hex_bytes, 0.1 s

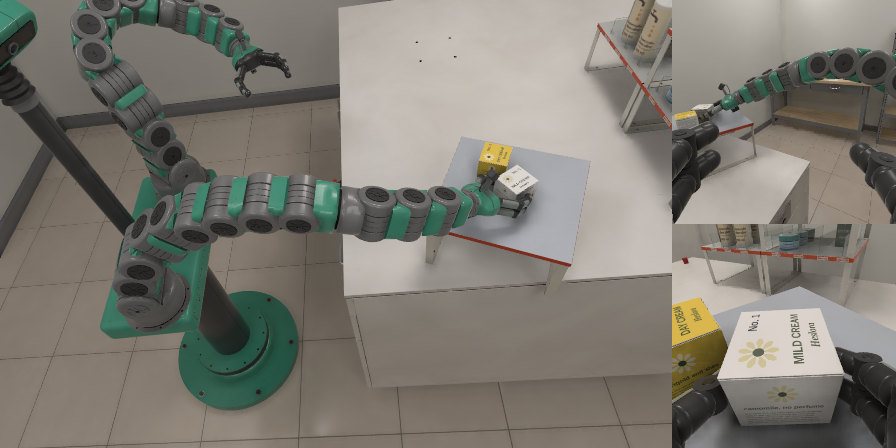R 299 857 713, 77 40 49, 54 0 -84, 65, tips 0 -42 146, 12 40 147, -12 40 147. L -274 690 1013, 52 8 -85, -86 9 -51, 99, tips 0 60 146, 12 -57 147, -12 -57 147. Camera 1053, -11 79 60, 99 13 0

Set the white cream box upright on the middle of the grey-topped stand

7FB8007988008008005858007AE8008008488008008488007D47468ED8637CC7DA3DD8008008008007DC8008007DC800
